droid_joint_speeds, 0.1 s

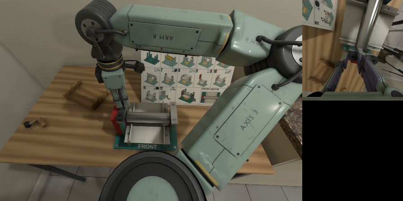R joints 53 113 -64 131 -56 93 162, 512 111 984, 0 -1 -100, -98 -22 0, 23. Torso joints 617. Base. Head 2 52. Camera 231 2 1340, 62 2 -79, 3 -100 0

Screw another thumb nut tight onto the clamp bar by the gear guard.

[0.00, 0.00, 0.00, 0.00, 0.00, 0.00, 0.00, 0.86, 0.000, 0.000, 0.000, 0.00, 0.00, 0.00]
